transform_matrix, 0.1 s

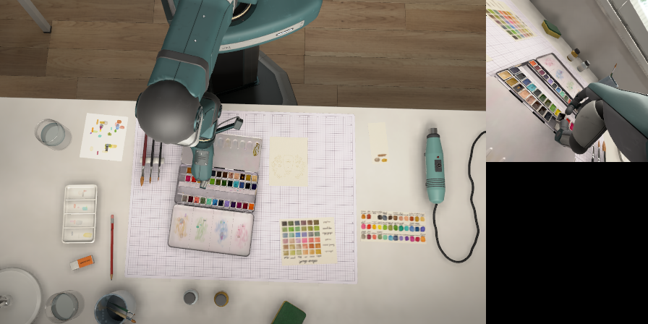R 343 -157 793, -3 -8 -100, 91 -41 0, 6, tips 18 32 107, 18 60 108, 7 44 65. Camera 573 -121 2021, -18 6 -98, 29 96 0
matrix: 0.410 0.912 -0.033 0.343 0.908 -0.411 -0.080 -0.157 -0.086 0.002 -0.996 0.793; gripper: 0.006; thumb: 0.018 0.032 0.107; index: 0.018 0.060 0.108; middle: 0.007 0.044 0.065

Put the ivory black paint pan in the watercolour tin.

matrix: 0.425 0.904 -0.035 0.347 0.901 -0.427 -0.079 -0.165 -0.086 0.002 -0.996 0.793; gripper: 0.000; thumb: 0.018 0.035 0.105; index: 0.019 0.057 0.107
